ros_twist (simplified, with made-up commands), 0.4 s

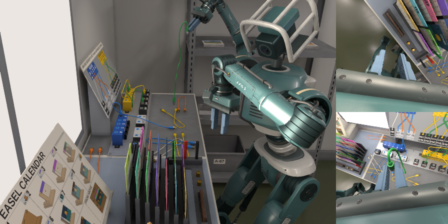R 176 -537 507, 72 15 -68, 21 -98 1, 14. L 331 165 322, 0 1 -100, 34 -94 -1, 32. Base. Camera 785 1030 807, -28 -87 -41, -95 30 2

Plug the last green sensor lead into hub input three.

right_twist: {linear: {x: 0.000, y: 0.000, z: 0.000}, angular: {x: 0.00, y: 0.00, z: 0.00}}
right_gripper: {position: 0.007}
left_twist: {linear: {x: 0.000, y: 0.000, z: 0.000}, angular: {x: 0.00, y: 0.00, z: 0.00}}
left_gripper: {position: 0.032}
cmd_vel: {linear: {x: 0.000, y: 0.000}, angular: {z: 0.000}}
